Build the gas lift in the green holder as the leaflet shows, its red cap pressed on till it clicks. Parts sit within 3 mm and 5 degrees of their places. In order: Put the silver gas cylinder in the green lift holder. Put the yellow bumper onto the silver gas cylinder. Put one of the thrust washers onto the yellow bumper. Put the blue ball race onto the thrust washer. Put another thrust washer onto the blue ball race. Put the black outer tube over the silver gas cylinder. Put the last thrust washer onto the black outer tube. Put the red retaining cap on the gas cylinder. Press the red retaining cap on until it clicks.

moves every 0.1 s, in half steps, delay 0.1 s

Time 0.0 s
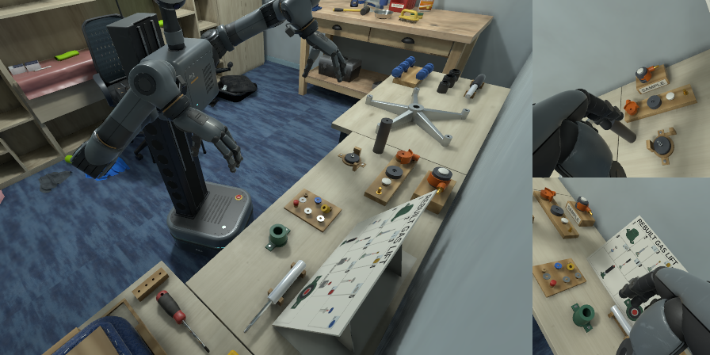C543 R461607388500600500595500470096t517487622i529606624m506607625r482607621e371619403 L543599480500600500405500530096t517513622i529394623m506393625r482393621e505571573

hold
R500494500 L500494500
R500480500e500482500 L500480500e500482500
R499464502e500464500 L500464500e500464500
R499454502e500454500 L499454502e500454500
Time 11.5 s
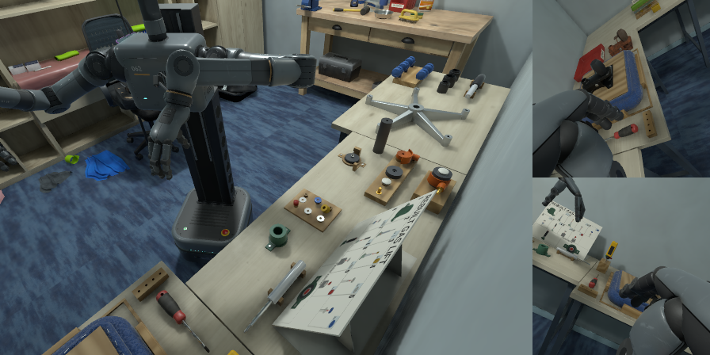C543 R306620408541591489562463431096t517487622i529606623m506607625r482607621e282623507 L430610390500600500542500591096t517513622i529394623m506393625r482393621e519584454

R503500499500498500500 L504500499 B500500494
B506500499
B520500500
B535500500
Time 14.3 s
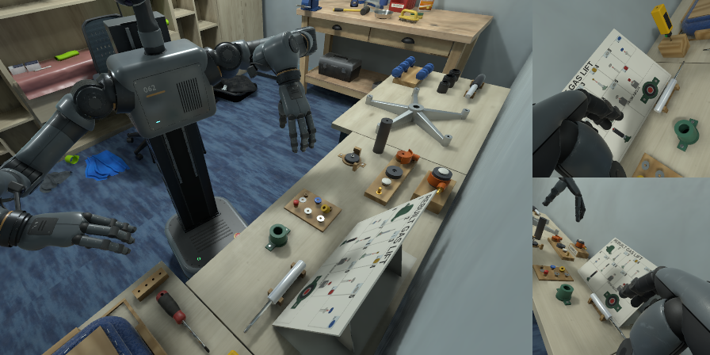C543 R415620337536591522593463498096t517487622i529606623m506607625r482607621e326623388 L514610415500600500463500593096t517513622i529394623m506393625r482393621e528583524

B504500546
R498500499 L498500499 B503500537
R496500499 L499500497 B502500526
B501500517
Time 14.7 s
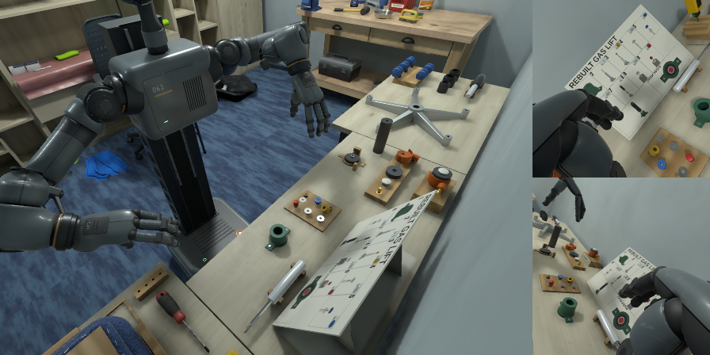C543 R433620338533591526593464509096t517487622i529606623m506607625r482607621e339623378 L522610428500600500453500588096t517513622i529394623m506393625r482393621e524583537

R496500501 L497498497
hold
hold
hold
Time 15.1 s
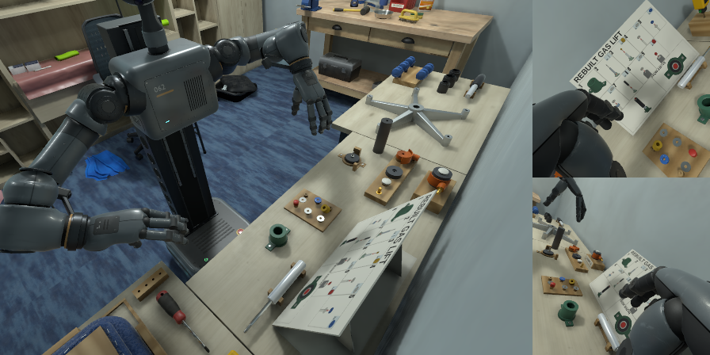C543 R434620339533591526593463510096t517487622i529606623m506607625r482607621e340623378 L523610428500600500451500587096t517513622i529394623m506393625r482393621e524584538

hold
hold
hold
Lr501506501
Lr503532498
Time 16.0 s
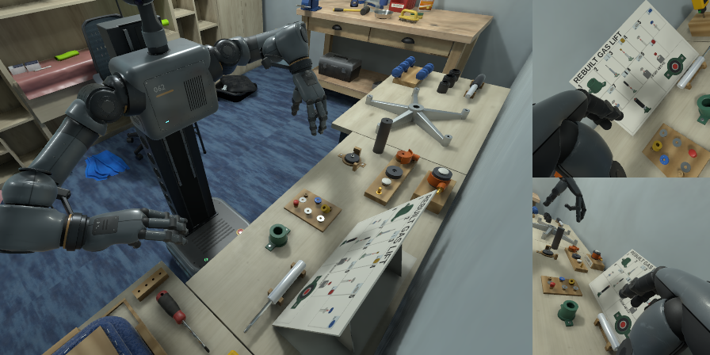C543 R434620339533591526593463510096t517487622i529606623m506607625r482607621e340623378 L523610428500600500452500588096t517513622i529394623m506393625r487459578e524584538

hold
Lr500500497
L497506490t500495501i500504501m500505500
L490516469498496499500t500490502i499510501m500511500r500500499
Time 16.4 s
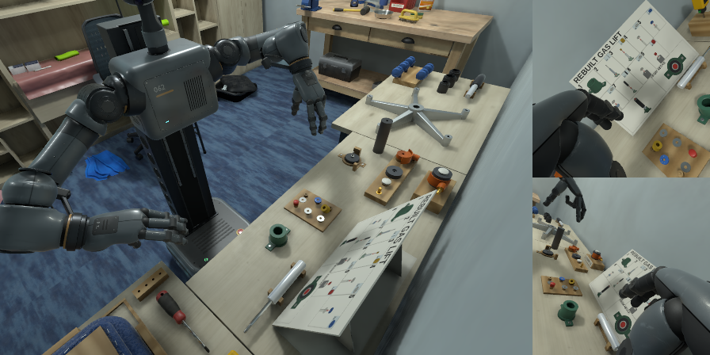C543 R434620339533591526592463510096t517487622i529606623m506607625r482607621e340623378 L522611428500600500452500588096t517512622i529395624m506394625r487460567e524585537

L485528446497494497500t500486502i499511501m500512500
L479538427496492494500t500488501i499512500m500512500
L474542417495490496500t500493500i499511500m500512500
L473544414495490496500i499511500m500512500
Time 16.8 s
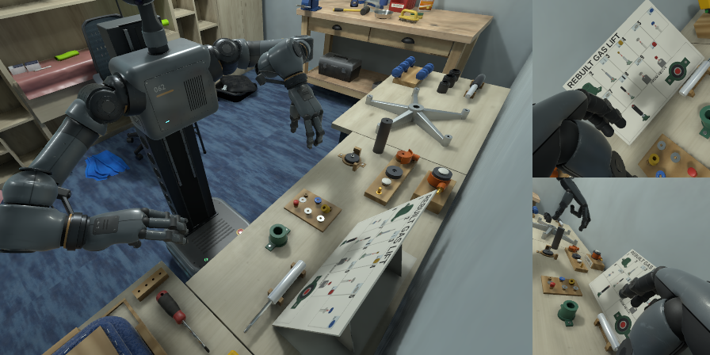C543 R435620339533591526593463510096t517487622i529606623m506607625r482607621e340623378 L518618413503600497446504584069t517497625i527411625m506410625r487460567e529595520

L473544414494490494500t500497498i499511500m500512500
L471544413494490494500t500491500i499509500m500505500
L473544414493492495500t500489500i500505500m500505500
L474544412493492495500t500498500i500501500m500501500
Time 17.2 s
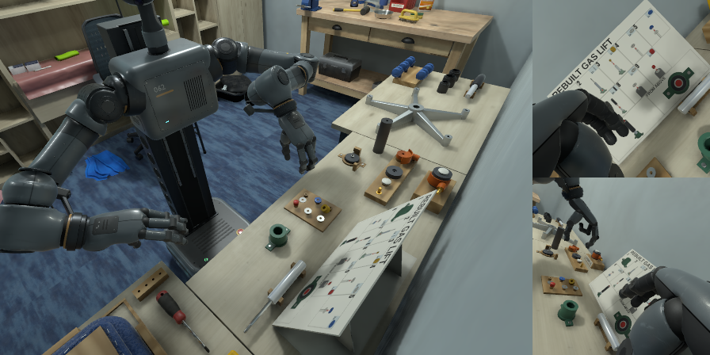C543 R434620339533591526593463510096t517487622i529606623m506607625r482607621e340623378 L512627394506600494441509580051t517489624i526423625m506420625r487460567e529603499

L473544414493490495500t500493499i500505499m500507499r500500499
L475546415493490495500t500499500i500501500m500502500r500500499e474520419
L475544415493490495500t500495500r500500501e469518421
L475544415493490495500t500491500i500503500m500503500r500500499e462518421
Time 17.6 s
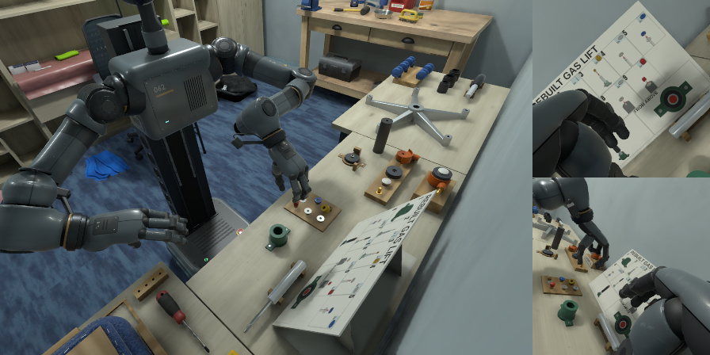C543 R434620339533591526593463510096t517487622i529606623m506607625r482607621e340623378 L507637375510599490435514575045t517485624i526424625m506424624r487460566e523608480

L475544415493490495500t501480497i499509499m500509498r500500497e457514423
L476544413493490495500t500499500i500500499m500500499r500500501e452512426
L476544413493490495500t500506500i500496500m500496500r500500502e445512427
L476544413493490495500t499510501m500494501r500500502e438510429
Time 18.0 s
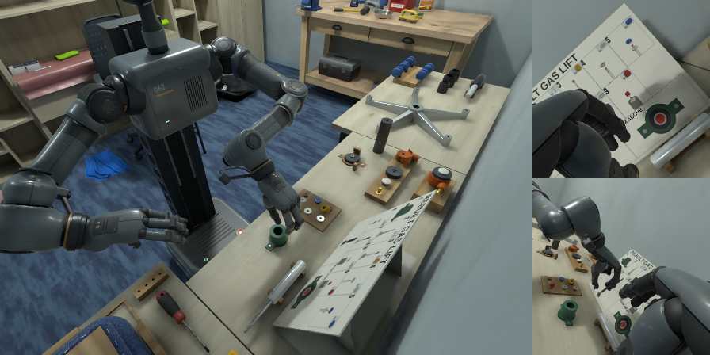C543 R434620339533591526593463510096t517487622i529606623m506607625r482607621e340623378 L501647356515598487431519570035t517478623i526427624m506426624r487460567e512611463

L481546417493492495500e434508434
L491554425492492497500e435510445
L503554437494494498500e440510460
L514548460e458510475
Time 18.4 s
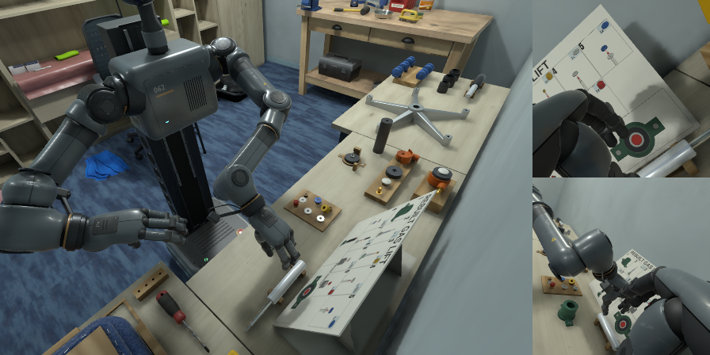C543 R434620339533591526593463510096t517487622i529606623m506607625r482607621e340623378 L498658339518597485428524565042t517483623i526425624m506424624r487460567e498612450

L516534480497498501500e477508488
L511518493
hold
L502500501498500499500
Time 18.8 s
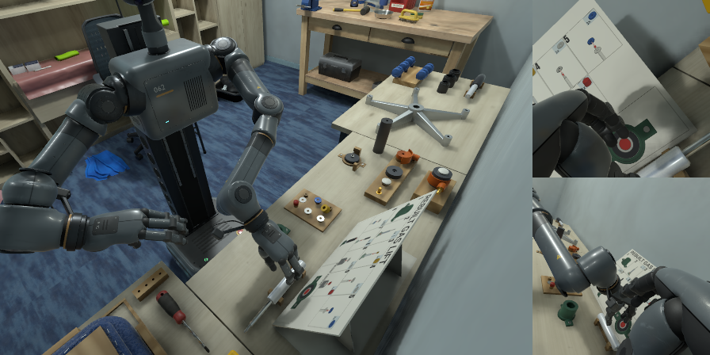C543 R434620339533591526593463510096t517487622i529606623m506607625r482607621e340623378 L500663336518597484427524564042t517483623i526425624m506424624r487460567e495613448

hold
L502500501
hold
hold
L502500501
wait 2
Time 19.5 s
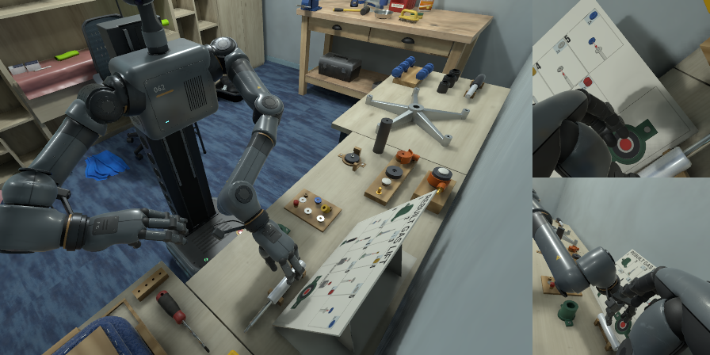C543 R434620339533591526592463510096t517487622i529606623m506607625r482607621e340623378 L500663336518597484427525564042t517483623i526425624m506424624r487460567e495614449

hold
L499520497
L498540493
L498552493500502500500
L499554496
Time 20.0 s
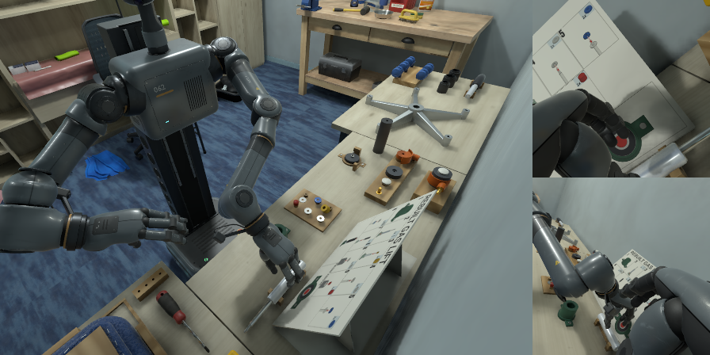C543 R434620339533591526592463510096t517487622i529606623m506607625r482607621e340623378 L500668335518597484427524564042t517483623i526425624m506424624r487460567e491616448

L499548497
L501534498
L500518500
L499506502
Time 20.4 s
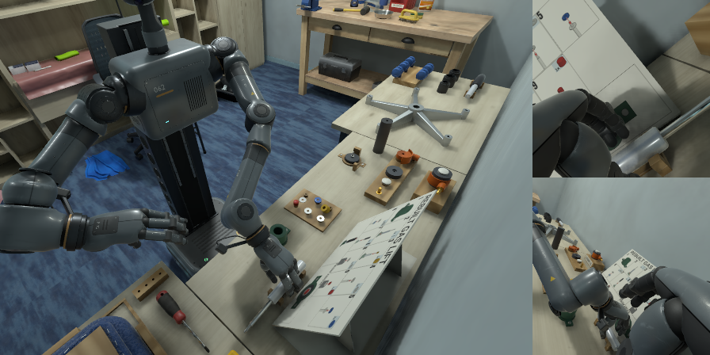C543 R434620339533591526593463510096t517487622i529606623m506607625r482607621e340623378 L500677335518597484428524565042t517483623i526425624m506424624r487460567e487619447

hold
hold
Lt500496500i500502500m500502500
Lt500494500i500504500m500504500
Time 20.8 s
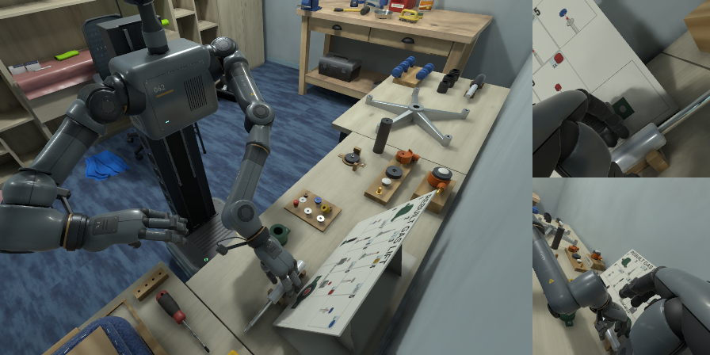C543 R434620339533591526593463510096t517487622i529606623m506607625r482607621e340623378 L500678335518597484428524565041t517482623i526425624m506424624r487460567e488619447

Li500504500m500504500
Lt500496500i500504500m500504500
Lt500496500i500504500m500504500
Li500504500m500504500
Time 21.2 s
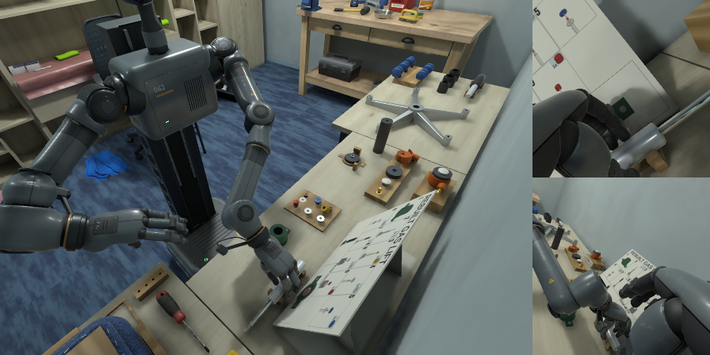C543 R434620339533591526592463510096t517487622i529606623m506607625r482607621e340623378 L500678335518597484428524565029t517476623i526430624m506430624r487460567e488619447

Lt500496500i500504500m500504500
Lt500496500i500504500m500504500
Lt500501500i500504500m500504500
Lt501493498i500503499m500502499r500500499
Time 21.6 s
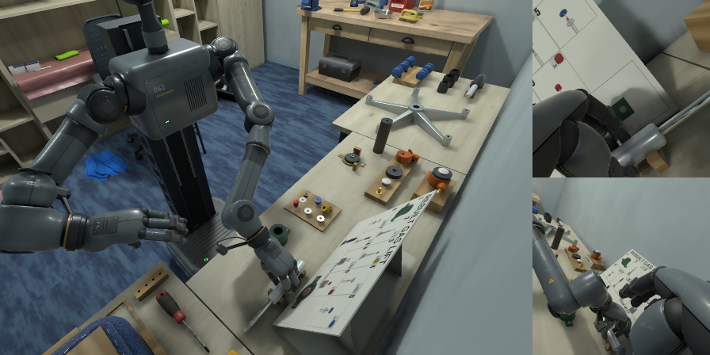C543 R434620339533591526592463510096t517487622i529606623m506607625r482607621e340623378 L500678335518597484428524565024t517474624i525434625m506433625r487460567e488619447

L500500500t502478493i499509497m500508496r500500497
Lt504464486i499515495m500514494
L500496500t505463484i499518494m500516493r500500497
L499476504t505463484i498519494m500517493r500500497
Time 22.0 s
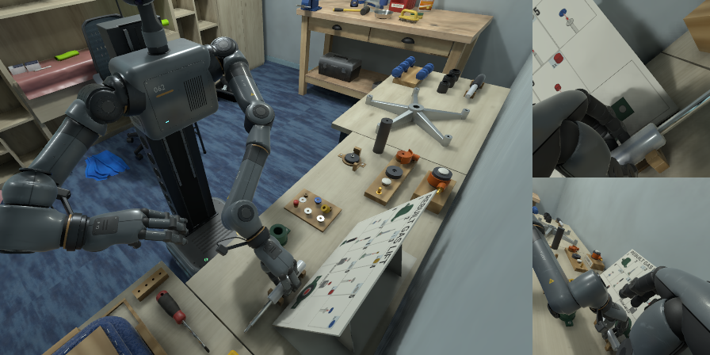C543 R434620339533591526592463510096t517487622i529606623m506607625r482607621e340623378 L500678335518597484428524565020t516471623i525434624m506434624r487460564e488619447

L496456505501500504500m500518492r500500497e530480506
L498448512497502514500i498519493r500500497
L501450522494504523500t505463483r500500497
L505460527494504530500
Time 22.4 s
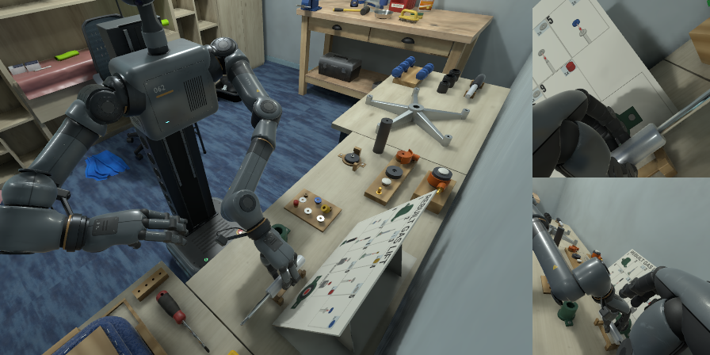C543 R434620338533591526592463510096t517487622i529606623m506607625r482607621e340623378 L499669337508598481426519565020t516471623i525435624m506434624r487460560e497617451

L508472526492506533500t506463483r500499498
L508478524492506535500
L508480526492506535500
L508480526492506535500r500499499
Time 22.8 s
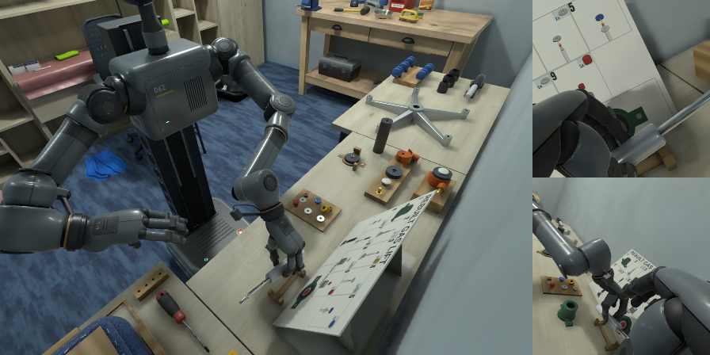C543 R434620338533591526592463510096t517487622i529606623m506607625r482607621e340623378 L500664343482595476426503568020t516471623i525435624m506434624r487459558e507619461

L508480526492504535500e532504541
L508480526492504535500
L508480526492506533500
L508480526492506533500
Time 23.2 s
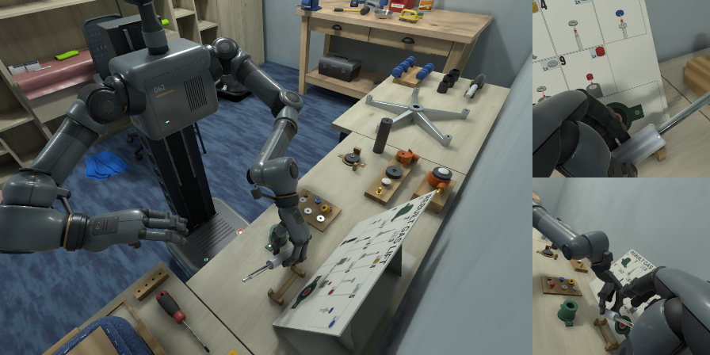C543 R434620339533591526592463510096t517487622i529606623m506607625r482607621e340623378 L501660348457586471430489571020t516471623i525435624m506434624r487458557e513621470

L508480526490506535500
L507480528488506534500
L509480529486506533500
L506480530485508531500
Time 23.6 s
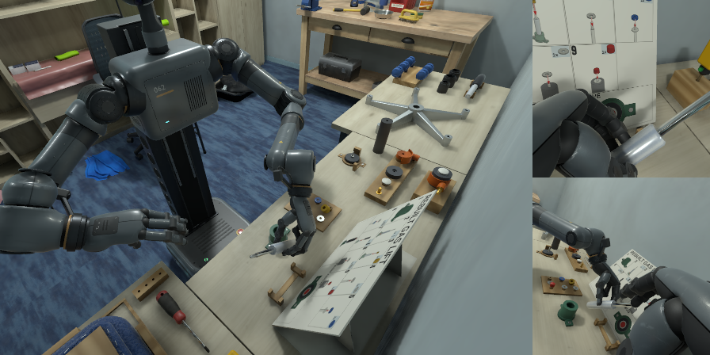C543 R434620339533591526592463510096t517487622i529606623m506607625r482607621e340623378 L502655354436569467438478575020t516471623i525435624m506434624r487458557e516624479

L506480530481508529500
L506480530478506526500e507516545
L506478532476506525500e505516544
L506478532474508525500
